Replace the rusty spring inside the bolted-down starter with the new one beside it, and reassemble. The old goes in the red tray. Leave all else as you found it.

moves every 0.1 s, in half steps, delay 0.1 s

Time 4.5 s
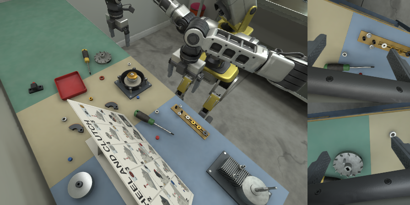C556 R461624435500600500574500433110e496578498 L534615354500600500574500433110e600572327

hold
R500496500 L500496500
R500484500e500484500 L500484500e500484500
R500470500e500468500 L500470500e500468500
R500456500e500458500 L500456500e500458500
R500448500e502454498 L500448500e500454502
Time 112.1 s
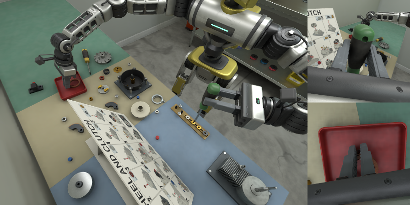C556 R401645370474594478434500575008e464578433 L538578312406506534534500594031e659587309

hold
R500500500500500500513
hold
hold
hold
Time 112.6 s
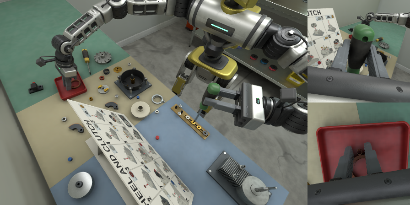C556 R401646369474594478434500575021e464579432 L538578312406506534534500594031e659587309

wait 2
R500486500
R500470500
R500446500
R504430500500498500500
R518432496500492500500
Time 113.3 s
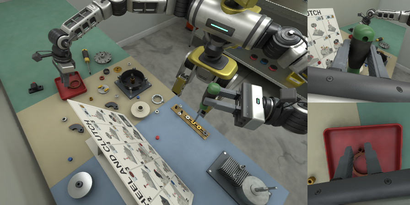C556 R401636369474594478434500575021e464574434 L538578312406506534534500594031e659587309

R534448495500484500500
R552472493500474498500
R565488489500466498500
R573498486500462500500e500488536
R575500486500462500500
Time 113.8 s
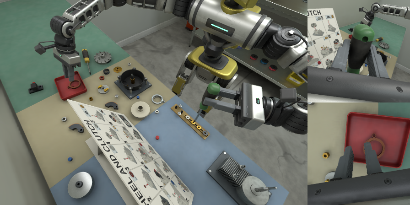C556 R418628367481594471416500554021e464569444 L538578312406506534534500594031e659587309

R575502488500462500500
R573502490500462500500
R573500488500462498500
R575498488500462498500
R577500488500462498500
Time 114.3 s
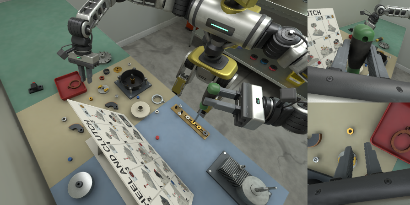C556 R438629364492594466402500521021e464569450 L538578312406506534534500594031e659587309

R575500488500462500500
R575500488500462500500
R575500490500462500500e502492502
R575502490500462498500
R575500490500462498504
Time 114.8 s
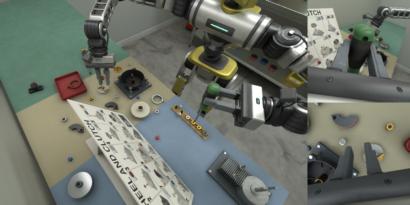C556 R456629361503594466401499490021e464568451 L538579312406506534534500594031e659587309

R575500490502462500500
R573500490500462500500
R573500490500462500500
R575500490500462498505
R575500490500462498500
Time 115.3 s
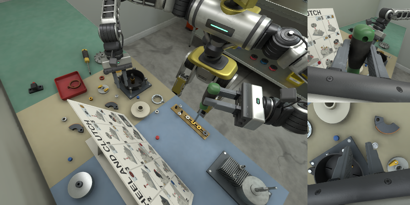C556 R476629358515594469410500456030e464568447 L538578312406506534534500594031e659587309

R574500492500462500500
R574500492500462500500
R576500492500462500505e502492466
R576500492500462500500
R574500492500462500500
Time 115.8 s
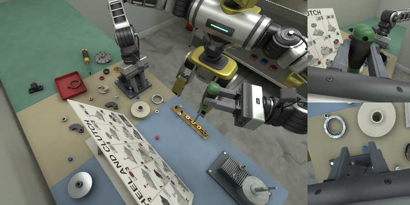C556 R496629356524594476431499427035e464567439 L538578312406506534534500594031e659587309

R574500492500462498500
R572502493500464498500
R561508492500468500500
R550516495500474500505
R532520497500484500500
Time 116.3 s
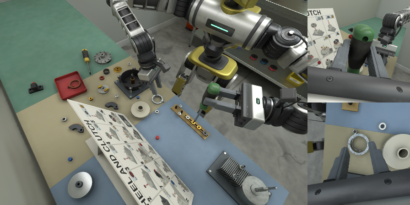C556 R513630354531594485457500410039e466568428 L538578312406506534534500594031e659587309

R514518499500492500500
R504510500
hold
hold
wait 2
R508512497500500500491
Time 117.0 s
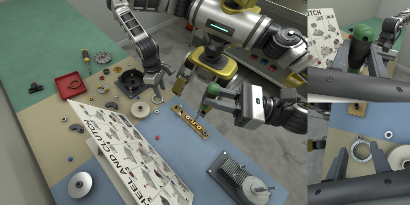C556 R515633354531594486460500408040e466569426 L538578312406506534534500594031e659587309

R517524492
R525540487e507510471
R525548487500502498487e509514469
R517548492
R506542497500500500500
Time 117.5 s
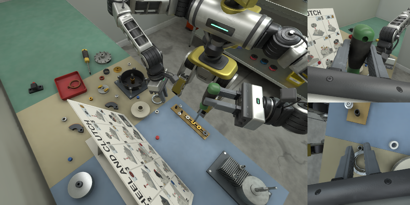C556 R520644352532594486459500409018e468573420 L538578312406506534534500594031e659587309

R502530500
R500518500
hold
hold
R500500500500500500482
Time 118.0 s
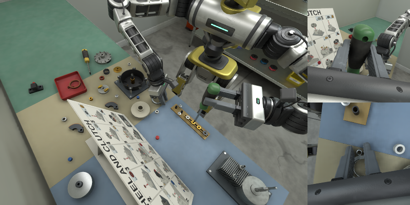C556 R520647352532594487460500408018e468575419 L538578312406506534534500594031e659587309

hold
hold
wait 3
R498494500500500502500
R498488500500500504500
R498474500503500510500
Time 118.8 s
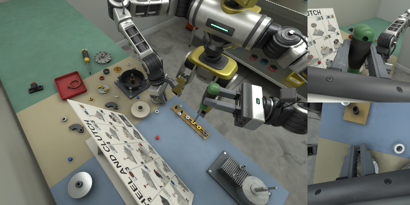C556 R520646352530594487460500408008e468574419 L538578312406506534534500594031e659587309

R496462502508500517500
R494450503511500525500
R494446503513500527500
R494446503513500527500
R492452503511500525500
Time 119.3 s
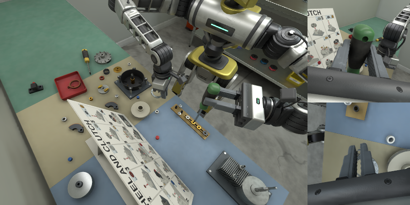C556 R519634352510599496460500409008e473562412 L538578312406506534534500594031e659587309

R494464503508500519500
R498476502505506512500
R500488500505540506500e511478493
R500496500502578502500e510478497
R498500500500596500500
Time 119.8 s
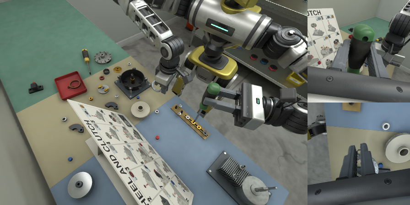C556 R518628353500600500435500424008e477555409 L538578312406506534534500594031e659587309

R500500500498598500500
R500500500500598500500
R500500500500600500500e510480499
R500500500500600500500
R498500500500594500500
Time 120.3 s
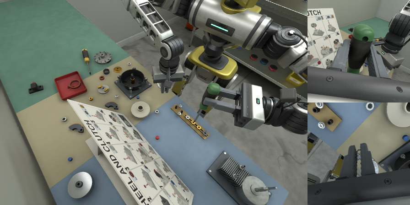C556 R518628353500600500400500504008e479550409 L538578312406506534534500594031e659587309

R486498505498564500500
R471496513494532503500
R446492526488522505500
R427490534485528508500e474484577
R415486537483532508500e475486587
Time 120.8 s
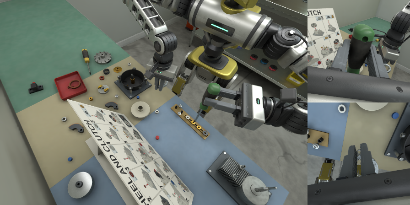C556 R507627357496600492410500543008e475547420 L538578312406506534534500594031e659587309

R412486539483532510500e475494591
R408486542483532512500e479500591
R408488542485534514500e479516587
R410488541485534514500e480530582
R416496539487530513500e482540574
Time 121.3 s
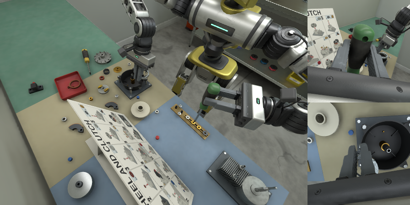C556 R481623369480596479429500570008e469550444 L538578312406506534534500594031e659587309

R435516531491524511500e485544550
R458538520495516507500e488542523
R479556508496508504500e487544507
R492562503e487542495
R500548500
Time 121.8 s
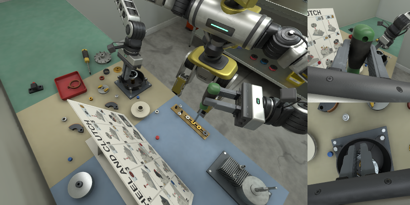C556 R473634373473594478436500577008e465562451 L538578312406506534534500594031e659587309

R502526500
R502510500
R500504500
hold
hold
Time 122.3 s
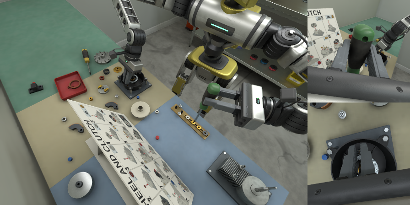C556 R473638373473594478436500577008e465563450 L538578312406506534534500594031e659587309

R502510500
R504520502502500498500
R504522502
R502518500
R500518500
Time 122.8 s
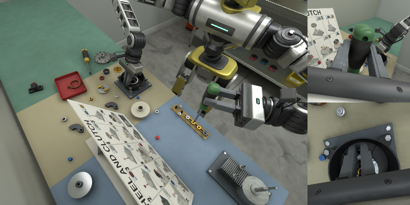C556 R473642373474594479436500577008e465565449 L538578312406506534534500594031e659587309

R500518500
R500518502
R500520502
R500520502e498518498
R500524502e498524496
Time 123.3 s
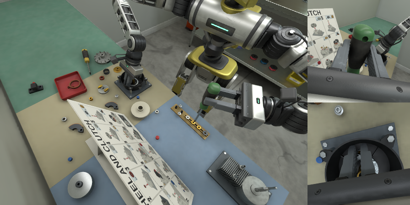C556 R473644373473594478436500577008e464567448 L538578312406505534534500594031e659587309

Re498518498
hold
hold
hold
R500512502
R500502502502500498510
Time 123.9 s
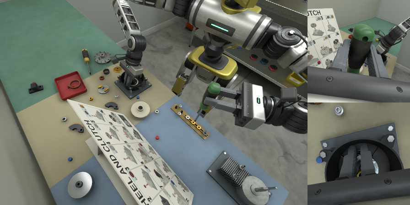C556 R473644373473594478436500577008e464568449 L538578312406505534534500594031e659587309

R502500502502500498504
hold
hold
hold
hold
hold
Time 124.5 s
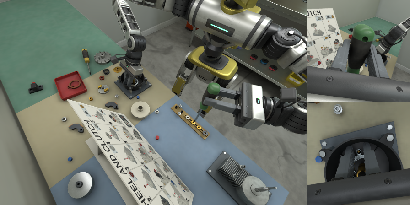C556 R473644373474594479436500577018e464568449 L538578312406506534534500594031e659587309

R500500500
hold
hold
R500488500
R500472500
R500448500
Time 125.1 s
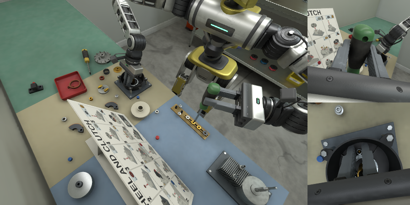C556 R473641373474594478436500577012e464567450 L538578312406506534534500594031e659587309

R500430500
R503424494502500498500
R508432483504500496500
R520458460507500491500e507466449
R532484438513500487505
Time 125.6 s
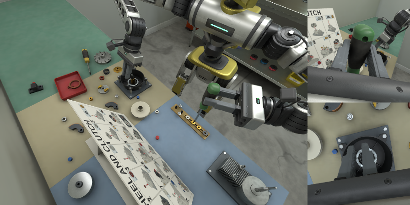C556 R475624369477595481436500577012e466560447 L538578312406506534534500594031e659587309

R542504421514500482500
R549514414516500480519
R549520412516500480500
R547522413516500482500
R541526427512500485500
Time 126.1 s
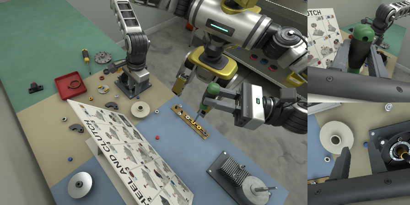C556 R488628347494600496436499577031e471560417 L538578312406506534534500594031e659587309

R530530445509500487509
R515528470
R505522487
R500512498500500500500
hold
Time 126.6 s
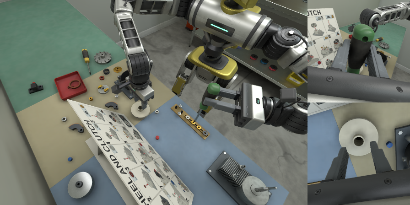C556 R492634339500600500436500577040e475565408 L538578312406506534534500594031e659587309

hold
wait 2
R498512500
R498526498498500500500
R500538500
R500540500
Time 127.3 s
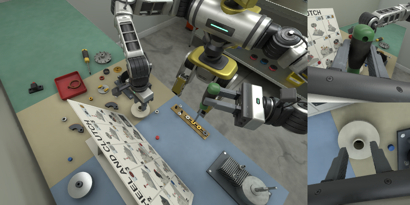C556 R492639339500600500436500577040e475567407 L538578312406506534534500594031e659587309

R500532500
R500518500
R500508500
hold
hold
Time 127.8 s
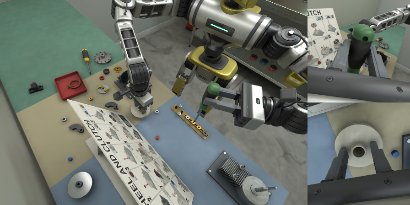C556 R492643339500600500436500577040e475570407 L538578312406506534534500594031e659587309

R500498500500500500496
hold
R500500500500500500496
hold
R500500500500500500496
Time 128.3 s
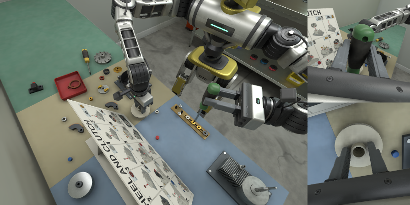C556 R492643339500600500436500577028e475570407 L538578312406506534534500594031e659587309

hold
R500500500500500500496
hold
R500500500500500500496
hold
R500500500500500500496
hold
R500500500500500500505
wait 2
R500492500
R500478500e502482502
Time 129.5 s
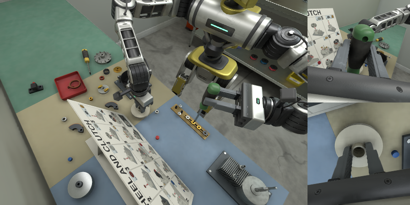C556 R492643339500600500436500577025e475570407 L538578312406506534534500594031e659587309

R500454500
R500432502
R497422510
R493426525
R485444554
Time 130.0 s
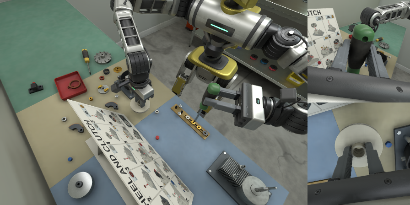C556 R491628340500600499436500577025e474561411 L538578312406506534534500594031e659587309

R478464579
R472478595
R470482602
R471486606
R472492601e486502602
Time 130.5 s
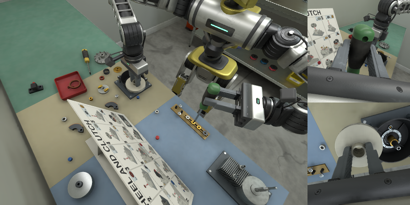C556 R485620363500600499436501577025e467559436 L538578312406506534534500594031e659587309

R476508581
R484528558
R491546531
R497552510
R500540502
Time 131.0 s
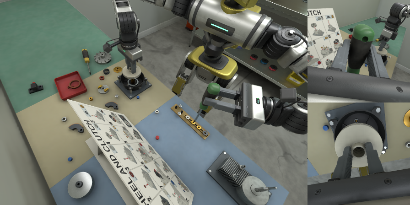C556 R480626379500600500436500577025e465563449 L538578312406506534534500594031e659587309

R500522500
R500508500
hold
hold
hold
